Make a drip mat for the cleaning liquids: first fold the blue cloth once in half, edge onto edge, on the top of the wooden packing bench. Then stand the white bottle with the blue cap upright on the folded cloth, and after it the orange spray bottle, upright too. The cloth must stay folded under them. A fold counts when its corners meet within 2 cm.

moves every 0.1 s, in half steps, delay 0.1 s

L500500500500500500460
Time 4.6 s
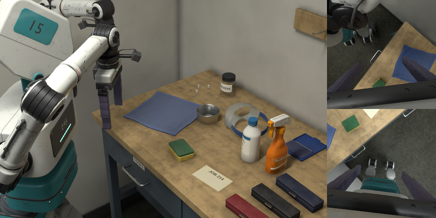C531 R456700569500600500482500402128e424647503 L447707642500600500518500598128e391658689

L506508515500494500460e509514515
L519520538500486500460
L532532563500480500500
L539540579500474500460
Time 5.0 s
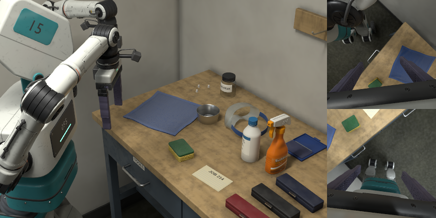C531 R456700569500600500482500402128e424647503 L451711650500600500509500600092e393663694

L543544585500472500460e503538528
L543546587503470500460e501532521
L543546587503470500460e504528518
L545546589501470498480e506524515
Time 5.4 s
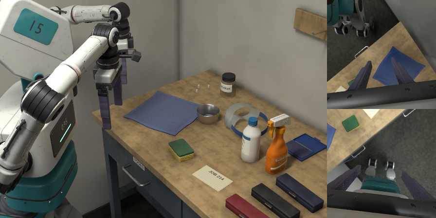C531 R456700569500600500482500402128e424647503 L460721668499600499487501599042e394671700

L545544589501470498500e507518511
L545544589503470500500
L545546589503470500500
L543546590503470500500
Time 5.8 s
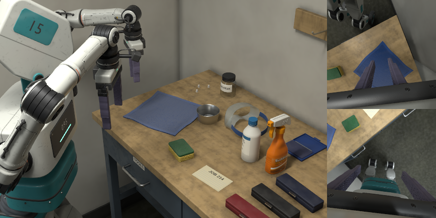C531 R456700569500600500482500402128e424647503 L469731687499600499465501594041e397676702

L543544590504470498500
L545544589504470498500
L545546589501468498500e537514508
L545546589501468498500
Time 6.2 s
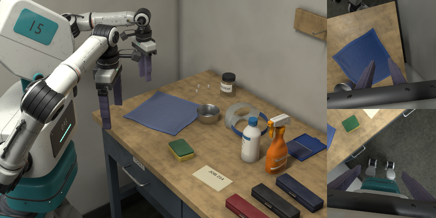C531 R456700569500600500482500402128e424646503 L479741706499600499444500583041e405680705

L543546587503468500500
L544548583503466500500
L537558573502468497500
L528570555502472497500e530548511
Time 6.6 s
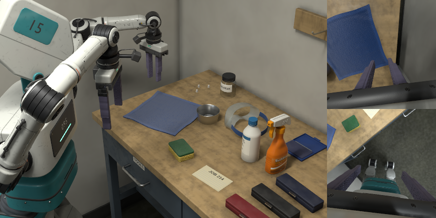C531 R456700569500600500482500402128e424646503 L487752724499600499426500567041e415687707

L517564534501478498500
L509552515501484498500
L503530502503490500500
L500512500
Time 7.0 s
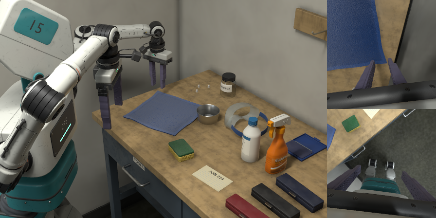C531 R456700569500600500482500402128e424646503 L490763728500600500418500557041e418694708

L502502501
hold
hold
L500510503
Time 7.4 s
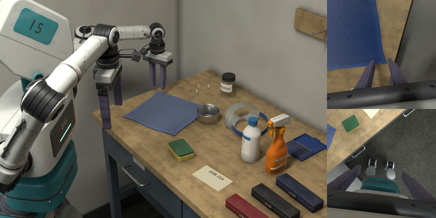C531 R456700569500600500482500402128e424646503 L490764728500600500418500557041e418694708

L501526506
L501534508
L501532506
L500528503
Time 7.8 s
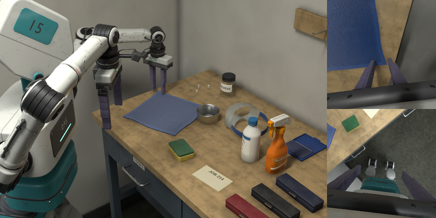C531 R456700569500600500482500402128e424646503 L490770729500600500418500557041e418696709

L500526500500502500490
L504518498
L505514497500500500480
L509514495
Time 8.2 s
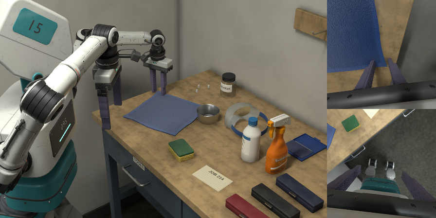C531 R456700569500600500482500402128e424646503 L491772729501600500418501558021e419697709

L505514497500500503490
L508514493
L508514493500500503494
L508514493499500502495
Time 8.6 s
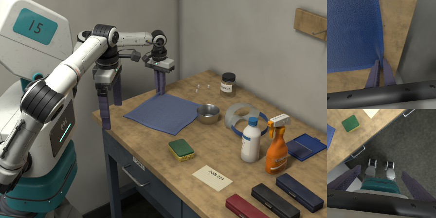C531 R456700569500600500482500402128e424646503 L493772728500600500418500558006e420701709

hold
hold
hold
L502514497500500500490
hold
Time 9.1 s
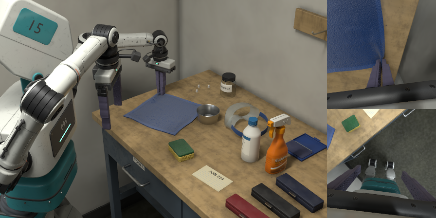C531 R456700569500600500482500402128e424646503 L493772728501600500418500557006e420701709

L500514497499500502500
hold
hold
hold
L504500495497500500500
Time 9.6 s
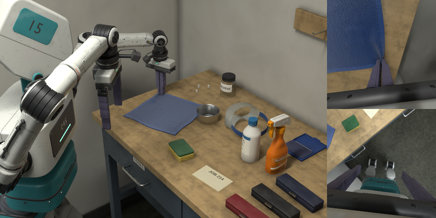C531 R456700569500600500482500402128e424646503 L493772728501600501418500557005e420701709

L510480490497500498500
L520458485497500495500
L528440481495500493500e509488495
L537444476492500491500
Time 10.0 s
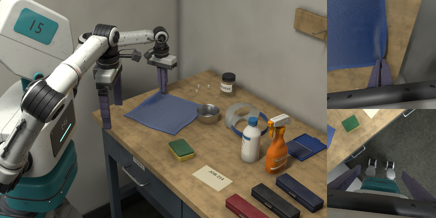C531 R456700569500600500482500402128e424646503 L497764725504600498418504557004e421700708

L549452467490500487500
L550462466493500487500
L539474473493500489500
L525488484495500493500
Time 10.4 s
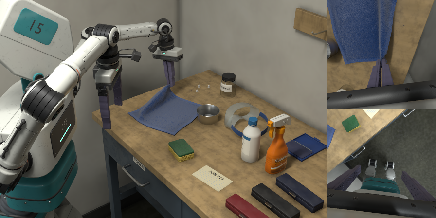C531 R456700569500600500482500402128e424646503 L506756718511599492419514557004e426693706

L512496494
hold
hold
hold
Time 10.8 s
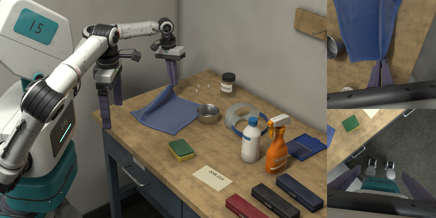C531 R456700569500600500482500402128e424646503 L508755717512599491419515557004e426692706

hold
L499502502
hold
L499502502
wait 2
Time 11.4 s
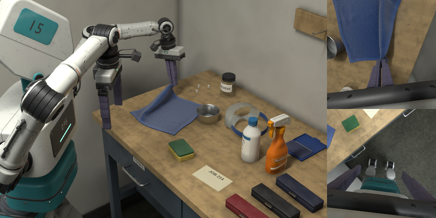C531 R456700569500600500482500402128e424646503 L508755717512599491419515557004e426693706

L504500498498500499500
L524504483497500495500
L546508470495500491500
L562512460493500489500
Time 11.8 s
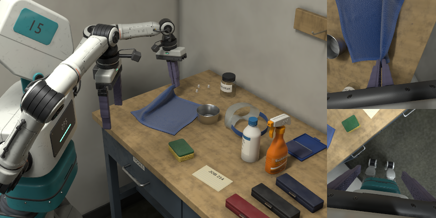C531 R456700569500600500482500402128e424646503 L513756714515598489420519556004e429691704

L570514456491500488500
L562518460493500487500
L549520467494500488500
L541524474493500489500
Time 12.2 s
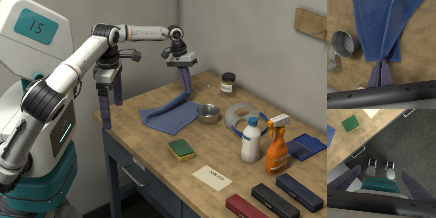C531 R456700569500600500482500402128e424646503 L525760705523596484421527555004e437689700

L536528477493500492500
L532528479495500493500
L526522483496500492500
L515514491
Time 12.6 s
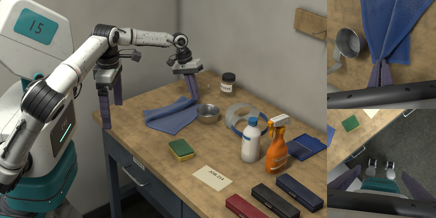C531 R456700569500600500482500402128e424646503 L532766700527594481423533554004e441691699

L504508498498500499524
hold
hold
hold
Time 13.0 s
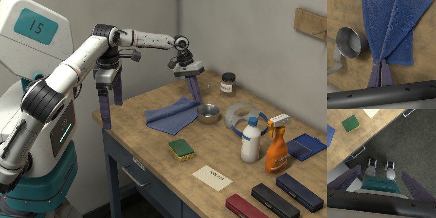C531 R456700569500600500482500402128e424646503 L533767700527594480423534554007e442691698

hold
L500500500
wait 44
L500496500
L501474498
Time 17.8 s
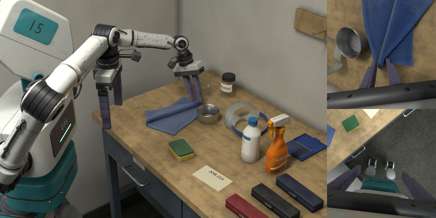C531 R456700569500600500482500402128e424647503 L533767700528594480423534554028e442691698

L500450497500500500513
L483434492502502501500
L461432485505506504500
L433454478507510508500
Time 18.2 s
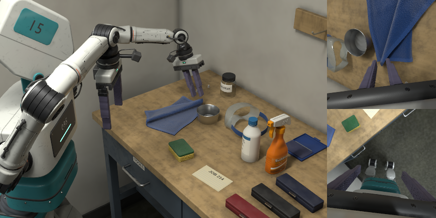C531 R456700569500600500482500402128e424647503 L531756699527594481424533555028e437687700

L413480472510514510500
L404494470510516513500e434536535
L401498470510516513500e446562534
L404502470510516513500e464608530
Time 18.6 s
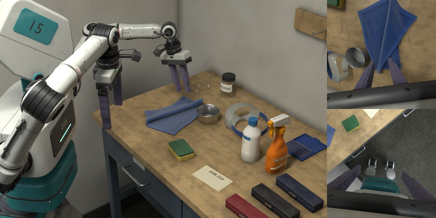C531 R456700569500600500482500402128e424647503 L512751693519597486428524565041e423695707

Re499498502 L410502469510516513500e493646515
L423502475509514512500e508624499
L433508485509510512500e498568496
L441506487509510512500e490526500
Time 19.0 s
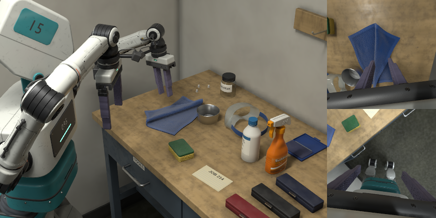C531 R456700569500600500482500402128e424646503 L495751688511599491434514574041e422721708

L443514488509512512500e479508504
L449534488509514512500e473508505
L457550489509512512500e478512503
L475548496505508509500e483508502
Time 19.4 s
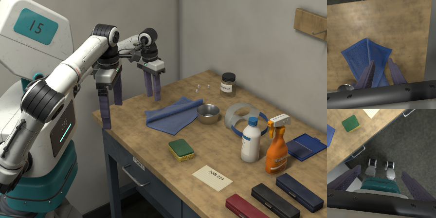C531 R456700569500600500482500402128e424646503 L483756685503600498440504580041e417724709

L492534501503506505500e492502501
L499518502e497498500
hold
hold
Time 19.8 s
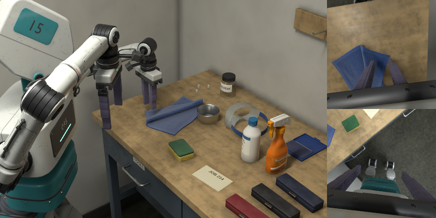C531 R456700569500600500482500402128e424646503 L481762685500600500443500582041e416724709

hold
hold
L501500498
L501498498
hold
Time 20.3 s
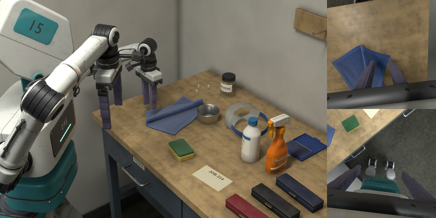C531 R456700569500600500482500402128e424646503 L481762684500600500443500582041e416724709

hold
L495516519500502500500e487512500
L488532534500504500500e472520501
L489540530500504500500e472516501
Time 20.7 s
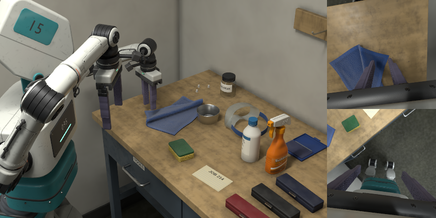C531 R456700569500600500482500402128e424646503 L480765688500600500444500583041e413726709

L496540515e480512500
L499536502
L500528497500500500490
L502516497
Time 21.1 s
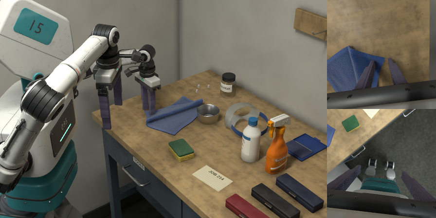C531 R456700569500600500482500402128e424646503 L480772690500600500445500584041e410728709

L505512494500500500480
L506512489
L505512491502498504490
L505512491500500503490
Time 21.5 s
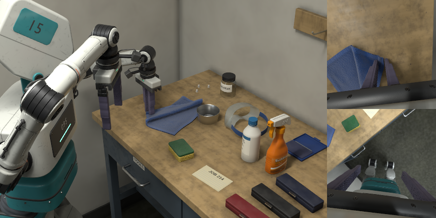C531 R456700569500600500482500402128e424646503 L481772688501600500445500583014e412726709

L505512491500500503493
L502512494499500502495
hold
hold
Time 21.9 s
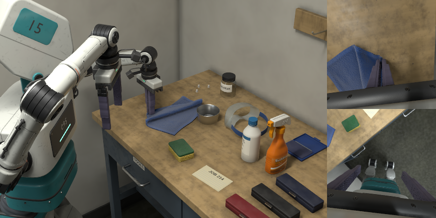C531 R456700569500600500482500402128e424646503 L482772687501600500445500584006e412725709

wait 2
L500512497499500502490
hold
L500508497
L503492492497500500500
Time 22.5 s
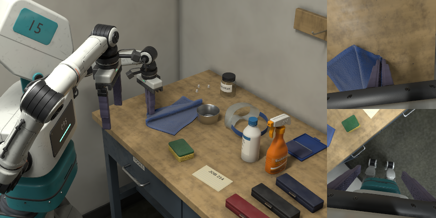C531 R456700569500600500482500402128e424646503 L482772687501600500445500584004e413725709

L510470485496500499500
L516448477494498495500
L519440469492500494500
L528446458489500491500
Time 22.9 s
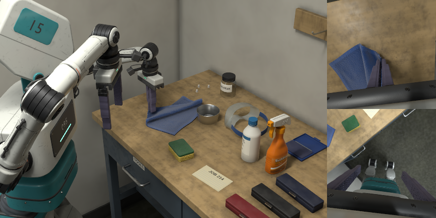C531 R456700569500600500482500402128e424646503 L484764683503600496445505583004e416721710

L535456449486500492500
L532470454488500493500
L524480466492500494500
L512490481495500496500
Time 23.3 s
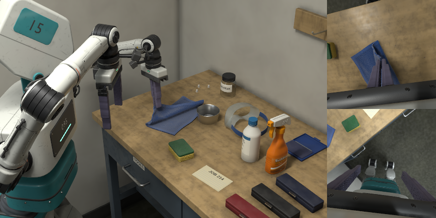C531 R456700569500600500482500402128e424646503 L491756673508599489445514583004e420713709

hold
hold
hold
hold
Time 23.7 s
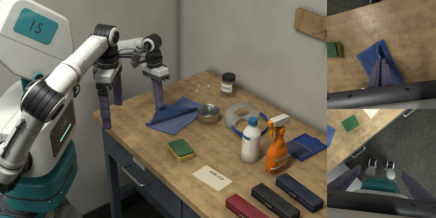C531 R456700569500600500482500402128e424646503 L491755672509599487446515583004e420712709

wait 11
Re499500502 Le503510500
L501500498
Re498500499 Le504514498
hold
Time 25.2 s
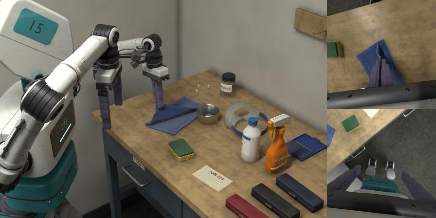C531 R456700569500600500482500402128e423646503 L491755672509599487446515582004e421714709

Le504520498
Le508526496
hold
Le504512498
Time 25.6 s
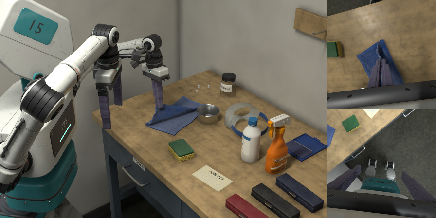C531 R456700569500600500482500402128e423646503 L492755672509599487445516582004e422718709

hold
hold
hold
hold
L517508475491500495500
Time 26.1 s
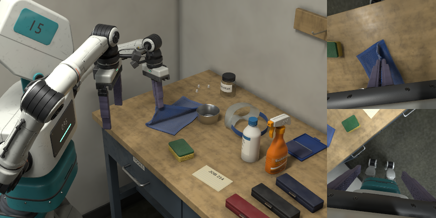C531 R456700569500600500482500402128e423646503 L491755672509599487445515582004e423719709

L532516454485500490500
L535522449486500489500e495466503
Re500500500 L534526450487500490500e492422504
L530528455488500493500
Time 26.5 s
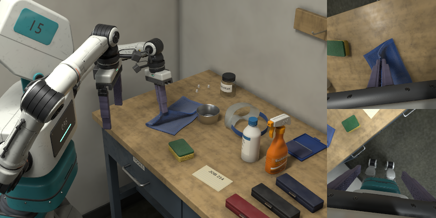C531 R456700569500600500482500402128e423646503 L497759663514597479447525581004e422708709

L528528461489500491500
L526530467491500493500
L521526473492500494500
L511514483
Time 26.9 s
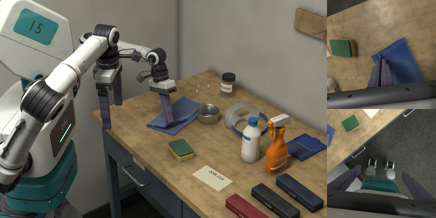C531 R456700569500600500482500402128e423646503 L502766655518595473448533579004e424699708

L505506494498500499524
hold
hold
hold
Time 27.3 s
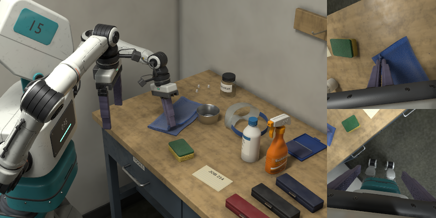C531 R456700569500600500482500402128e423646503 L503767654519594472448534579015e424698707

L500500500
hold
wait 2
L501470498
L502440497497498500540
